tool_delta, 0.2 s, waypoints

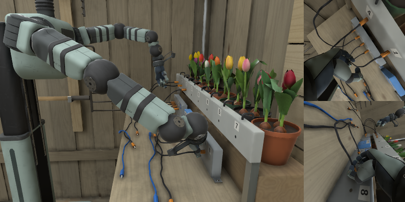R 152 351 634, 38 90 19, -13 -15 98, 0, tips 17 30 90, 17 45 91, 6 37 54, -8 35 48. L 80 212 1118, 34 65 -68, 13 -75 -65, 12, tips 14 -22 90, 14 -57 91, 6 -37 63, -8 -34 55. Base. Camera 1198, 0 26 97, 100 1 0

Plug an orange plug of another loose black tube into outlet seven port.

R486500499501497501500t500516491i502485490m500500500r500500500 L502499502500500500501t500500500i500499500m500500500r500500500 B500500500
